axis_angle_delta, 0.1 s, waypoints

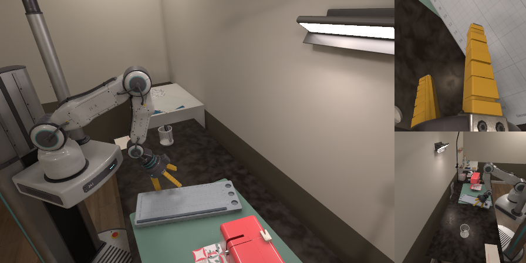R 366 228 43, 40 30 -87, 16 -95 -25, 101. Camera 786 -440 726, -34 81 -48, 93 36 -5

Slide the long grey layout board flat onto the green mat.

position: 3.1 -5.2 0.0; rotation: -0.01 0.00 -1.00 8.6; gripper: 10.1
